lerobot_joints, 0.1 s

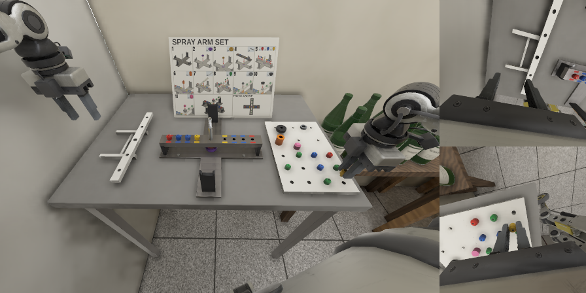R joints 102 111 -108 128 -97 87 -52, 242 -439 50, 0 0 -100, -94 35 0, 15. L joints 100 20 -101 47 103 -91 6, 598 195 149, 0 0 -100, -35 -94 0, 52. Torso joints 459. Base. Head -20 46. Camera 115 -27 419, 65 -24 -72, -34 -94 0
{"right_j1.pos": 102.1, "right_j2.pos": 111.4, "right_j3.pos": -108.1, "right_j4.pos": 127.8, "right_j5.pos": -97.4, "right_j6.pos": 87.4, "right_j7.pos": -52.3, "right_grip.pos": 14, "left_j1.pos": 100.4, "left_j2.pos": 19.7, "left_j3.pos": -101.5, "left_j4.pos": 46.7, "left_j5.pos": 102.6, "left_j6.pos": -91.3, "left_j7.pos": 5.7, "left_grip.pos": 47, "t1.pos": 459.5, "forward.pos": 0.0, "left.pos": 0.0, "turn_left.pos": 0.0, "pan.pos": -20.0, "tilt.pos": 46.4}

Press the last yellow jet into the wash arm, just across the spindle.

{"right_j1.pos": 103.8, "right_j2.pos": 100.4, "right_j3.pos": -107.6, "right_j4.pos": 128.3, "right_j5.pos": -94.2, "right_j6.pos": 88.4, "right_j7.pos": -41.1, "right_grip.pos": 0, "left_j1.pos": 100.4, "left_j2.pos": 19.7, "left_j3.pos": -101.5, "left_j4.pos": 46.6, "left_j5.pos": 102.6, "left_j6.pos": -91.3, "left_j7.pos": 5.6, "left_grip.pos": 47, "t1.pos": 459.6, "forward.pos": 0.0, "left.pos": 0.0, "turn_left.pos": 0.0, "pan.pos": -20.0, "tilt.pos": 46.4}
